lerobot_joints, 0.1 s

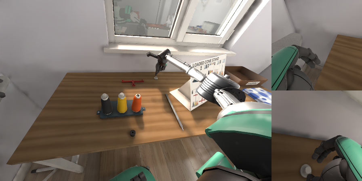R joints 76 55 -61 59 44 -66 57, 654 -537 62, 1 1 -100, 66 -76 0, 32, tips 15 23 124, 23 70 125, 7 70 125, -10 40 66, -21 39 59. L joints 101 79 -75 127 68 -67 86, 523 224 256, 21 -43 -88, -91 -41 -1, 58, tips 15 -10 125, 24 -83 126, 6 -83 126, -10 -40 66, -22 -40 59. Torso joints 186. Base. Head -28 34. Camera 165 -41 475, 61 -38 -69, -45 -89 9
{"right_j1.pos": 75.9, "right_j2.pos": 54.9, "right_j3.pos": -60.9, "right_j4.pos": 59.2, "right_j5.pos": 44.0, "right_j6.pos": -65.8, "right_j7.pos": 56.8, "right_grip.pos": 33, "right_thumb_x.pos": 15.3, "right_thumb_y.pos": 23.1, "right_thumb_z.pos": 124.3, "right_index_x.pos": 23.2, "right_index_y.pos": 70.1, "right_index_z.pos": 125.1, "right_middle_x.pos": 6.6, "right_middle_y.pos": 70.1, "right_middle_z.pos": 125.4, "right_ring_x.pos": -9.6, "right_ring_y.pos": 40.1, "right_ring_z.pos": 65.7, "right_little_x.pos": -21.4, "right_little_y.pos": 39.4, "right_little_z.pos": 59.2, "left_j1.pos": 101.3, "left_j2.pos": 78.8, "left_j3.pos": -74.7, "left_j4.pos": 127.3, "left_j5.pos": 68.1, "left_j6.pos": -67.4, "left_j7.pos": 86.3, "left_grip.pos": 60, "left_thumb_x.pos": 14.9, "left_thumb_y.pos": -10.1, "left_thumb_z.pos": 124.6, "left_index_x.pos": 24.3, "left_index_y.pos": -82.8, "left_index_z.pos": 125.6, "left_middle_x.pos": 6.2, "left_middle_y.pos": -82.7, "left_middle_z.pos": 125.7, "left_ring_x.pos": -10.2, "left_ring_y.pos": -40.0, "left_ring_z.pos": 65.9, "left_little_x.pos": -21.8, "left_little_y.pos": -39.5, "left_little_z.pos": 59.2, "t1.pos": 186.1, "forward.pos": 0.0, "left.pos": 0.0, "turn_left.pos": 0.0, "pan.pos": -27.5, "tilt.pos": 34.0}

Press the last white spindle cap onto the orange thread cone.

{"right_j1.pos": 75.5, "right_j2.pos": 52.6, "right_j3.pos": -61.2, "right_j4.pos": 55.0, "right_j5.pos": 42.4, "right_j6.pos": -64.1, "right_j7.pos": 58.1, "right_grip.pos": 33, "right_thumb_x.pos": 15.2, "right_thumb_y.pos": 23.2, "right_thumb_z.pos": 124.3, "right_index_x.pos": 23.2, "right_index_y.pos": 70.2, "right_index_z.pos": 125.0, "right_middle_x.pos": 6.6, "right_middle_y.pos": 69.8, "right_middle_z.pos": 125.6, "right_ring_x.pos": -9.7, "right_ring_y.pos": 40.2, "right_ring_z.pos": 65.5, "right_little_x.pos": -21.3, "right_little_y.pos": 39.5, "right_little_z.pos": 59.0, "left_j1.pos": 101.3, "left_j2.pos": 78.8, "left_j3.pos": -74.7, "left_j4.pos": 127.3, "left_j5.pos": 68.2, "left_j6.pos": -67.3, "left_j7.pos": 86.3, "left_grip.pos": 61, "left_thumb_x.pos": 15.2, "left_thumb_y.pos": -9.5, "left_thumb_z.pos": 124.6, "left_index_x.pos": 24.2, "left_index_y.pos": -82.7, "left_index_z.pos": 125.6, "left_middle_x.pos": 6.1, "left_middle_y.pos": -82.5, "left_middle_z.pos": 125.7, "left_ring_x.pos": -10.2, "left_ring_y.pos": -39.9, "left_ring_z.pos": 65.9, "left_little_x.pos": -21.5, "left_little_y.pos": -39.5, "left_little_z.pos": 58.9, "t1.pos": 186.1, "forward.pos": 0.0, "left.pos": 0.0, "turn_left.pos": 0.0, "pan.pos": -27.5, "tilt.pos": 34.0}
